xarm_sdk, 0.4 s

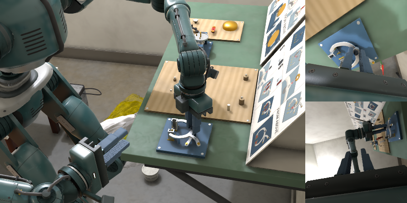R 487 -232 993, 22 97 1, 0 1 -100, 25. L 541 28 828, 0 -1 -100, 86 -51 1, 17. Base. Camera 892 -768 1641, -39 66 -64, 89 45 -8
right.set_servo_cartesian([487.3, -231.5, 993.2, -89.4, 0.2, -12.9])
right.set_gripper_position(197)
left.set_servo_cartesian([541.5, 27.6, 827.9, 179.6, 0.5, 59.4])
left.set_gripper_position(132)
base.move(0.0, 0.0, 0.0)

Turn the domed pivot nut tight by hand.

right.set_servo_cartesian([487.1, -231.5, 993.6, -89.4, 0.2, -12.9])
left.set_servo_cartesian([541.7, 28.4, 828.1, 180.1, 0.9, 110.4])
base.move(0.0, -0.1, 0.0)
